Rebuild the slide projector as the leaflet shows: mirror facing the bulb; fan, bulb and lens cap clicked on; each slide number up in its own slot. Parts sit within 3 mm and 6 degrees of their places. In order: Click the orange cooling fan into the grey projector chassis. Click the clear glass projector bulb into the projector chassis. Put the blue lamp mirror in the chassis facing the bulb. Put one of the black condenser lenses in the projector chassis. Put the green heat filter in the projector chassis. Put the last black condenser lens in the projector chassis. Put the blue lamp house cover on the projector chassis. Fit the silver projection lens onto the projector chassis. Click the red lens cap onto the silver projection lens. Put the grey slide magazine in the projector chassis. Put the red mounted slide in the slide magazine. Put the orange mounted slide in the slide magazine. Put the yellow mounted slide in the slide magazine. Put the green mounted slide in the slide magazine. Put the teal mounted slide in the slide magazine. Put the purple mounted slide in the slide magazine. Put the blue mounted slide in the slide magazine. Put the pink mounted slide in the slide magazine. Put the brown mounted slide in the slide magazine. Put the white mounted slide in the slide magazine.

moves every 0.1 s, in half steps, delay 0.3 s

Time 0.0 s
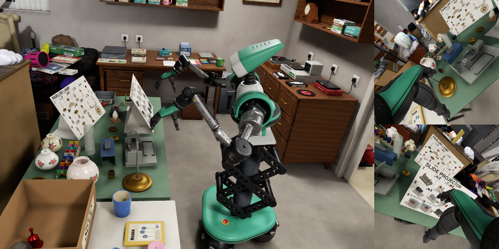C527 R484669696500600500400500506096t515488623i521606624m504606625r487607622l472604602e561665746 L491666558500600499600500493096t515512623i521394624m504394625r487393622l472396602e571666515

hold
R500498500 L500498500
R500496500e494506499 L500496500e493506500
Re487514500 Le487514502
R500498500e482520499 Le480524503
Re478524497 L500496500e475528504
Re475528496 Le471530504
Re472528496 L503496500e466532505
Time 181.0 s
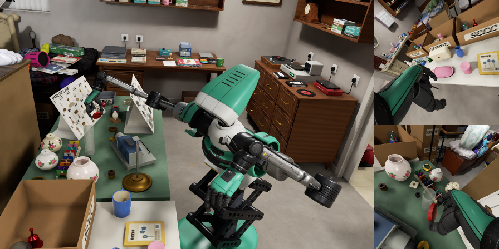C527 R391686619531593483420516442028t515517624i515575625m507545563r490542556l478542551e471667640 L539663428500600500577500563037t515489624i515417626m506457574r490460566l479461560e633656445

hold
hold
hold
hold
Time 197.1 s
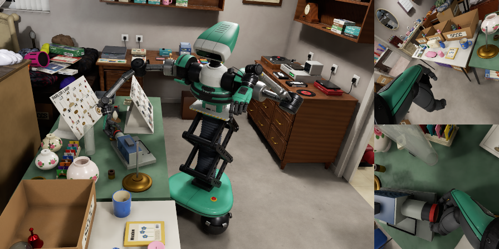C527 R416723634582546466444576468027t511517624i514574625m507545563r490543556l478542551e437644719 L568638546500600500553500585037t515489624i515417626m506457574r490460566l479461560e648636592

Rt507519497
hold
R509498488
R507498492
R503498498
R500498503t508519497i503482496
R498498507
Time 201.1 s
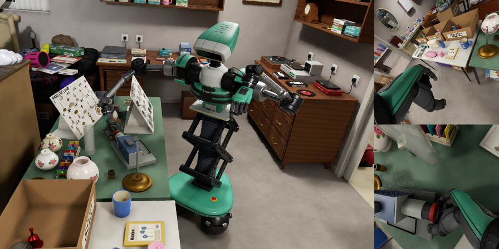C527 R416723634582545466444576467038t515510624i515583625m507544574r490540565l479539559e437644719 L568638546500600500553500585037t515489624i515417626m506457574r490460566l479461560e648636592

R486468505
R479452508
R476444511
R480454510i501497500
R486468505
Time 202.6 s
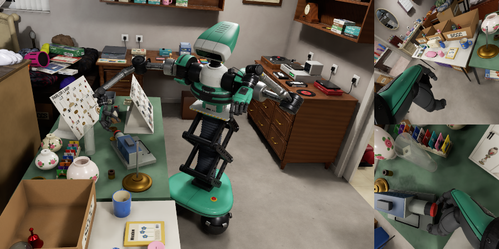C527 R410710637582545466444576467041t515509625i516586626m506543577r490540566l479539559e438641722 L568638546500600500553500585037t515489624i515417626m506457574r490460566l479461560e648636592

R500498500m502525502
Rm500511499
hold
R500496500498494504500t500505501i500495500m500493500e498490494
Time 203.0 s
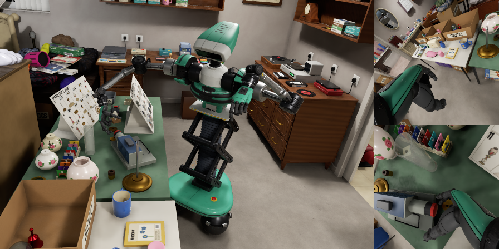C527 R410710637582545466444576467096t515489623i523604625m506596626r490540566l479539559e438641722 L568638546500600500553500585037t515489624i515417626m506457574r490460566l479461560e648636592

R499490498494486509500t500510501i500490500m500488500
R498482497491480514500t500513501i500491500m500488500
R499480498489474516500t500513500i500495498m500489500
R499476498486472518500t500512500i500493499m500488500
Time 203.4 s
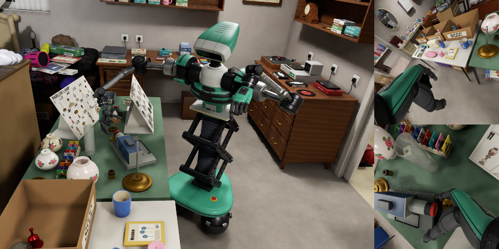C527 R410709637582547468444575465093t515491624i524599626m506600625r490540566l479539560e438640722 L568638546500600500553500585037t515489624i515417626m506457574r490460566l479461560e648636592

R499476498487470520500t500512500i500489500m500488500
R499476498487470520500t500512500i500488500m500488500
R500476497487470520500t500511500i500488500m500488500
R499476498486472518500t500510500i500488500m500488500
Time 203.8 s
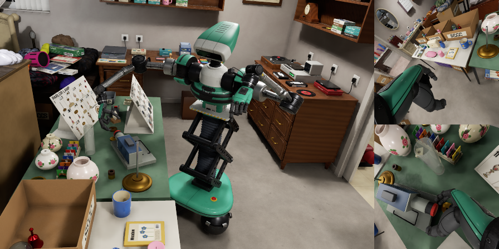C527 R410706637581553477443566450068t515506624i524590625m506587625r490540566l479539560e438639722 L568638546500600500553500585037t515489624i515417626m506457574r490460566l479461560e648636592

R499476498486472518500t500509500i500488500m500493500
R499476498486470518500t500509500i500495500m500495500
R500476497487470520500t500503500i500495500m500497500
R500476497487470520500t500504500
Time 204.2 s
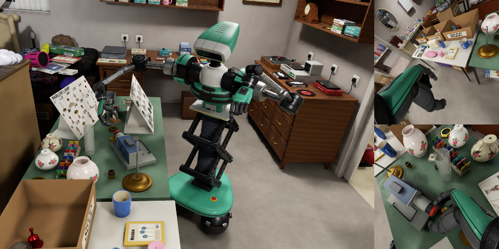C527 R410701637576565490448550431035t515521625i524572626m506570626r490540566l479539560e438638723 L568638546500600500553500585037t515489624i515417626m506457574r490460566l479461560e648636592

R500476500487470520500t500504499i500496499m500497499r500501500
R500476500486472518500t500502500i500499500m500499500
R502476499486472518500
R502478499486470518500
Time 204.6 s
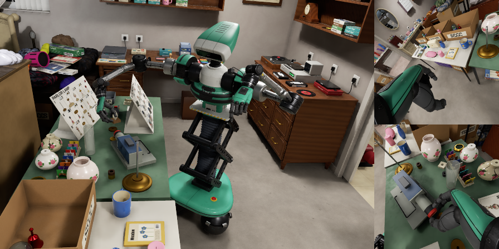C527 R409696637566575499459536416024t515527625i524566626m506566625r490540566l479539560e438638723 L568638546500600500553500585037t515489624i515417626m506457574r490460566l479461560e648636592

R500478500487470520500
R500478500487472520500
R502476499486472518500
R503476500486470518500
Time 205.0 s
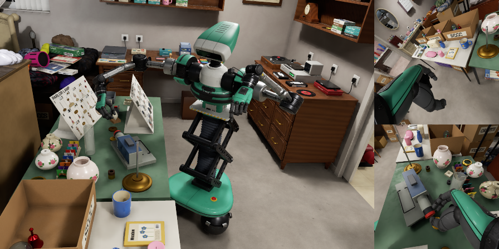C527 R409692637555584504474522406022t515528625i524565626m506565625r490540566l479539559e438637724 L568638546500600500553500585037t515489624i515417626m506457574r490460566l479461560e648636592

R501476502487470520500
R501476502487470520500
R501478502486470518500
R501482502486470518500
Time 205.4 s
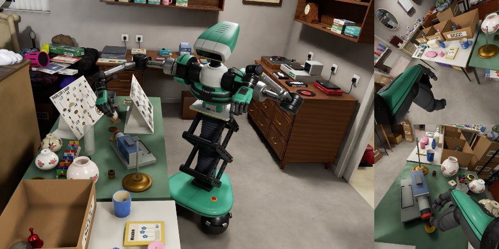C527 R409687637541591506492510401022t515528625i524565626m506565625r490540566l479539559e438637725 L568638546500600500553500585037t515489624i515417626m506457574r490460566l479461560e648636592

R501486502486470515500
R500490500485470514500e499494498
R501496502484468512500e498496494
R500496503486468511500
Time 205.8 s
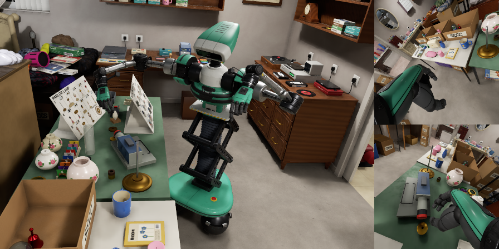C527 R408683637526597504514500401022t515528625i524565626m506565625r490540566l479539559e439636726 L568638546500600500553500585037t515489624i515417626m506457574r490460566l479461560e648636592

R500498503486468511500
R501498502484468509500
R501496502484468509500
R500496503486468511500
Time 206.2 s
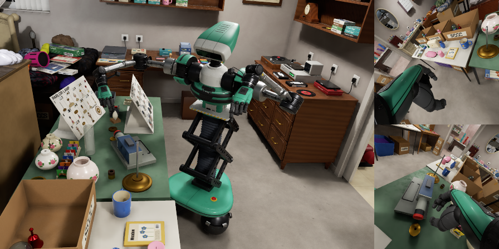C527 R408682637516599498537492407022t515528625i524565626m506565625r490540566l479539559e438636725 L568638546500600500553500585037t515489624i515417626m506457574r490460566l479461560e648635592

R500498503486468511500
R500498503486466511500
R500498503484468512500
R500498503484468512500
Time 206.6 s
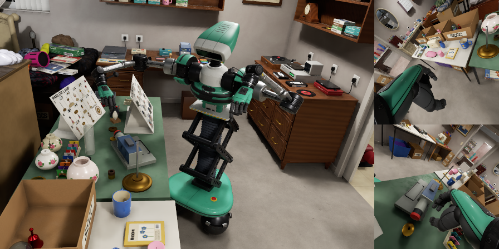C527 R407682638510599490558486420022t515528625i524565626m506565625r490540566l479539559e438637723 L568638546500600500553500585037t515489624i515417626m506457574r490460566l479461560e648636592

R500498503486468511500
R500496503486468511500e497494490
R500498503486468511500
R498498504486468511500
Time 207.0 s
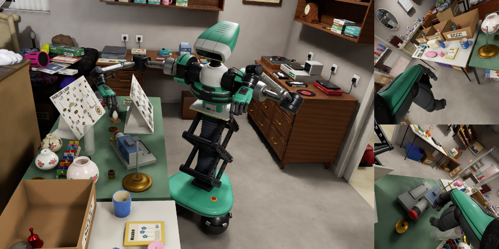C527 R407681638504598480577484438022t515528625i524565626m506565625r490540566l479539559e438637722 L568638546500600500553500585037t515489624i515417626m506457574r490460566l479461560e648636592

R500496503486468511500
R500498503486468511500
R500498503486466511500
R497500502486466511500
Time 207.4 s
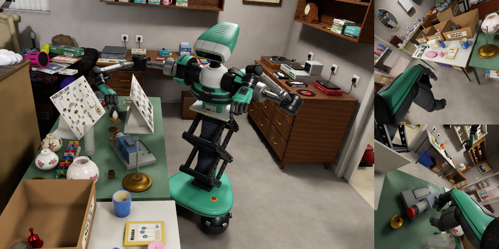C527 R407681638502596471590486460022t515528625i524565626m506565625r490540566l479539559e437637719 L568638546500600500553500585037t515489624i515417626m506457574r490460566l479461560e648636591

R497500502486468511500
R500498503486468511500
R498498504486468511500
R497498502489476508500
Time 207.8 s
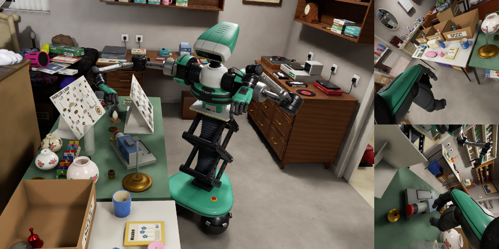C527 R407680638502592462598490481022t515528625i524565626m506565625r490540566l479539559e437637717 L568638546500600500553500585037t515489624i515417626m506457574r490460566l479461560e648636591

R500500500494488505500
hold
hold
hold
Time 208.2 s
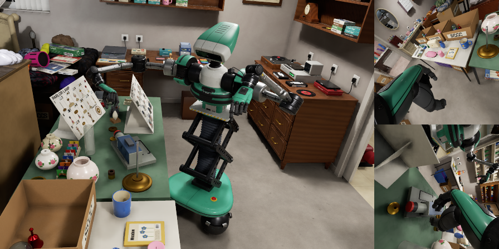C527 R406680638504588453600498504022t515528625i524565626m506565625r490540566l479539559e437637715 L568638546500600500553500585037t515489624i515417626m506457574r490460566l479461560e648636591

R498498501497494502500
R498498501495488504500
R498498501497490502500
R500500500
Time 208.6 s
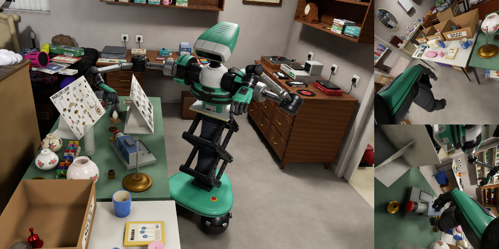C527 R406680638504588452600498505022t515528625i524565626m506565625r490540566l479539559e437637715 L568638546500600500553500585037t515489624i515417626m506457574r490460566l479461560e648636591

hold
hold
hold
B497498500
B493494500
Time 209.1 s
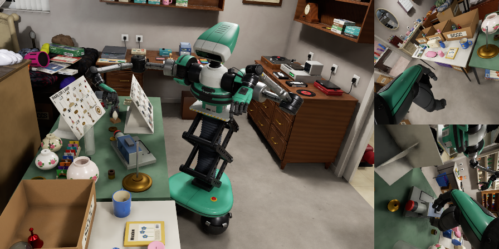C527 R406680638506587451599500511022t515528625i524565626m506565625r490540566l479539559e437637714 L568638546500600500553500585037t515489624i515417626m506457574r490460566l479461560e648636591

B487489500
B482485500
B477480501
B472477501
B468473500
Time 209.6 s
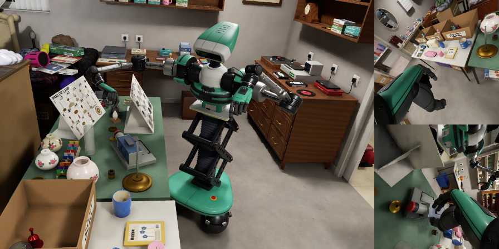C527 R406680643505587451599500511022t515528625i524565626m506565625r490540566l479539559e436637720 L568639550500600500553500585037t515489624i515417626m506457574r490460566l479461560e647636598

B465471500
B462468501
B459466501
B457463500
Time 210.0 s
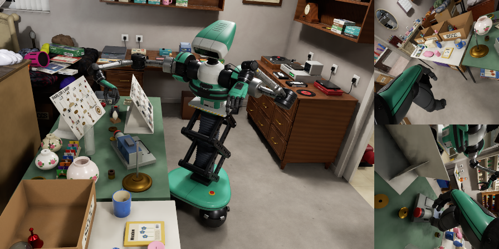C527 R404680656506587451599500511022t515528625i524565626m506565625r490540566l479539559e434637732 L566639564500600500553500585037t515489624i515417626m506457574r490460566l479461560e645636610

B455463500
B455463501
B456463501
R502498499 B457463500
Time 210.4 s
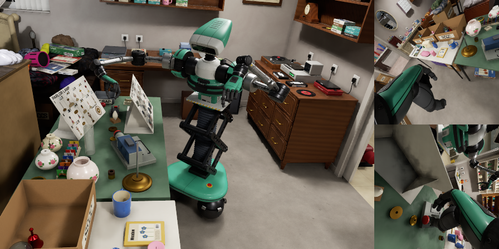C527 R401680678506587451599500511022t515528625i524565626m506565625r490540566l479539559e431637754 L563638586500600500553500585037t515489624i515417626m506457574r490460566l479461560e642636632

B458465500
B461467501
B464470501
B467472500
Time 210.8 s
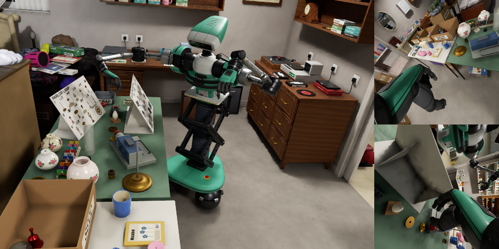C527 R397680705506587451599500511022t515528625i524565626m506565625r490540566l479539559e427637784 L559638614500600500552500585037t515489624i515417626m506457574r490460566l479461560e639636662

B470476500
B475479501
B480484500
B486488500
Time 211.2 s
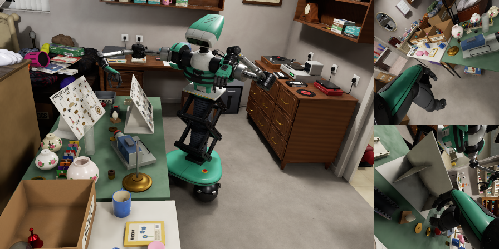C527 R394680725506587451599500512022t515528625i524565626m506565625r490540566l479539559e424637802 L557638633500600500552500585037t515489624i515417626m506457574r490460566l479461560e636636681

B491492500
hold
hold
hold
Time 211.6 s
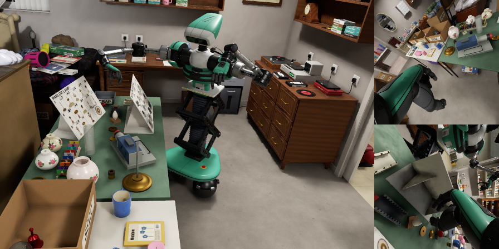C527 R393680735506587450599500512022t515528625i524565626m506565625r490540566l479539559e423637811 L556638644500600500552500585037t515489624i515417626m506457574r490460566l479461560e635636690

hold
hold
hold
hold
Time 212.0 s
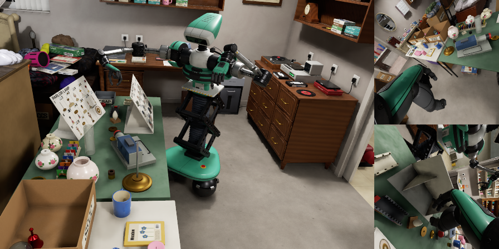C527 R393680735506587451599500512022t515528625i524565626m506565625r490540566l479539559e423637811 L556638643500600500552500585037t515489624i515417626m506457574r490460566l479461560e635636690

hold
hold
R500510500e499526498 L500510500e495518494
R500528500e496558498 L499528498e489542488
